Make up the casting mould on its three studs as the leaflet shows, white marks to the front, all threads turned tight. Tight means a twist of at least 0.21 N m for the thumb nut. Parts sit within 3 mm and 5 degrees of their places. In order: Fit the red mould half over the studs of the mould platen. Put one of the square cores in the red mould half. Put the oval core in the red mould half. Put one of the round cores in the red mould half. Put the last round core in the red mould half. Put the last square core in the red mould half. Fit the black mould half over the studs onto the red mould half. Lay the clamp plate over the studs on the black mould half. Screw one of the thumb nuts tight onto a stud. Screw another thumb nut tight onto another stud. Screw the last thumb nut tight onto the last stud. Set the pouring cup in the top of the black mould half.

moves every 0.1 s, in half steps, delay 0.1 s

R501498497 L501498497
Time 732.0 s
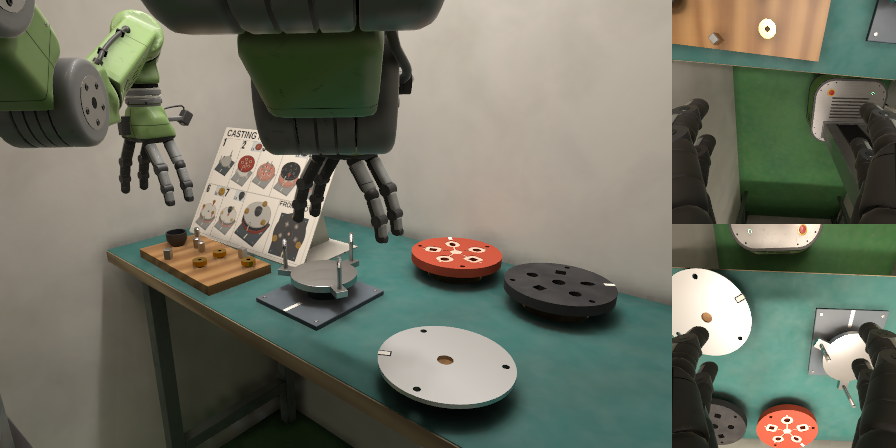C517 R499554410500600500423500564126t518426647i518574647m482574647r482426647e496506334 L415554460500600500577500436126t518574647i518426647m482426647r482574647e418512385

B502503501
B508512505
B515523510
B522534515
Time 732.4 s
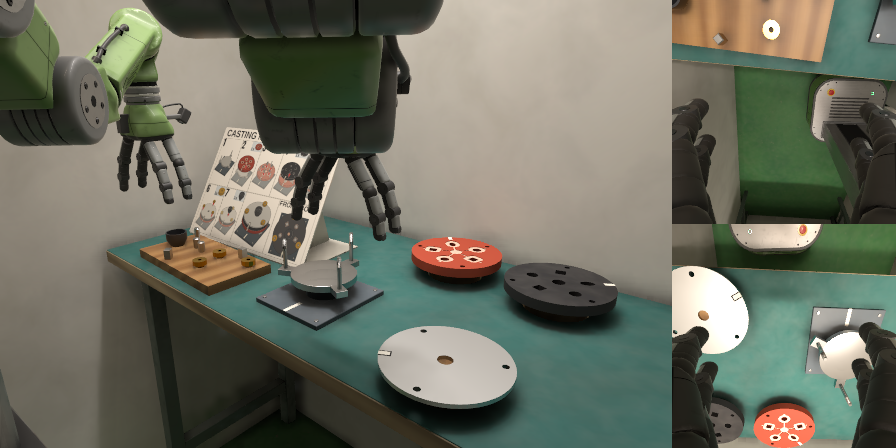C517 R498554413500600500422499563126t518426647i518574647m482574647r482426647e495506337 L413553461500600501578501437126t518574647i518426647m482426647r482574647e417511387

R493504514 B527543518
B531549521
B533551522
B533551522
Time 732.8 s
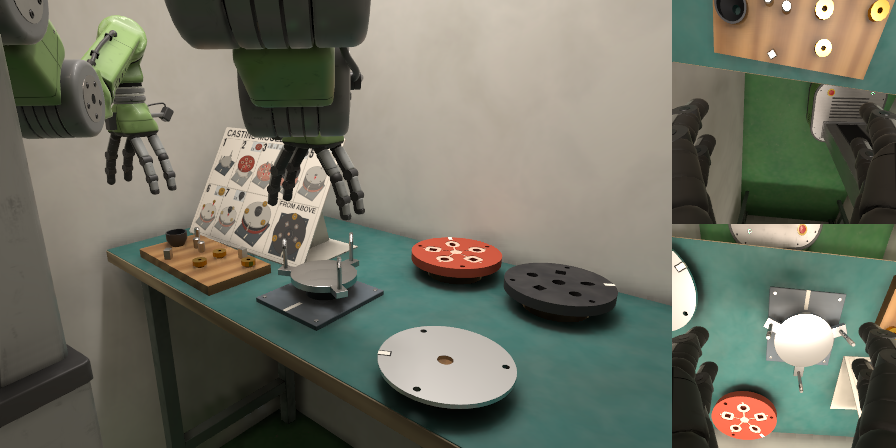C517 R485554439500600500419500558126t518426647i518574647m482574647r482426647e488506360 L398554483500600500581500442126t518574647i518426647m482426647r482574647e408512406

B531549521
B527543519
B522534515
B516524511
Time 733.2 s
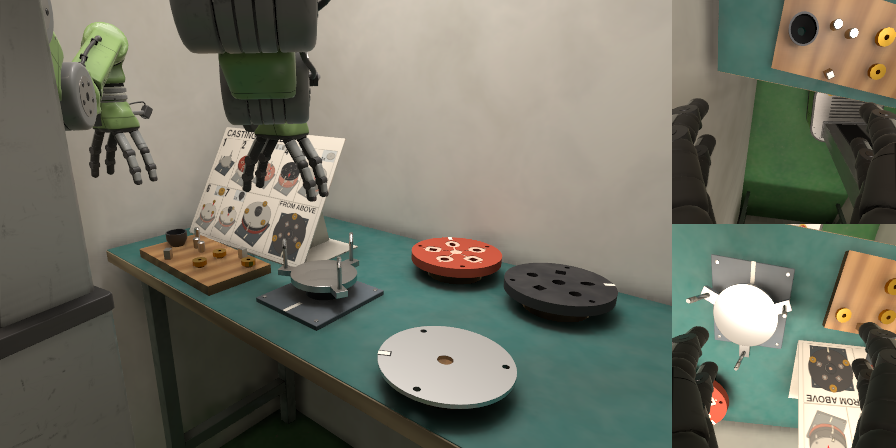C517 R471554464500600499415500553126t518426647i518574647m482574647r482426647e478506386 L381554502500600500585500447126t518574647i518426647m482426647r482574647e395511426

B508513506
hold
hold
hold
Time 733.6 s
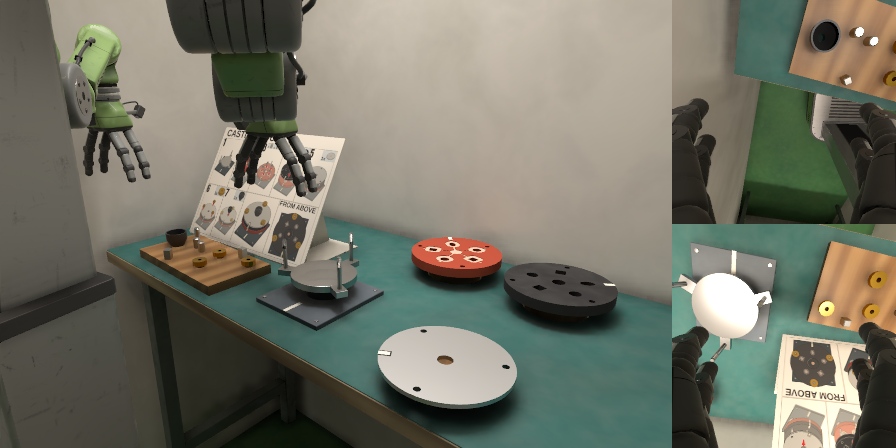C517 R467554470500600499415500552126t518426647i518574647m482574647r482426647e475506394 L377554507500600500585500448126t518574647i518426647m482426647r482574647e391511433

hold
L495504506
hold
hold
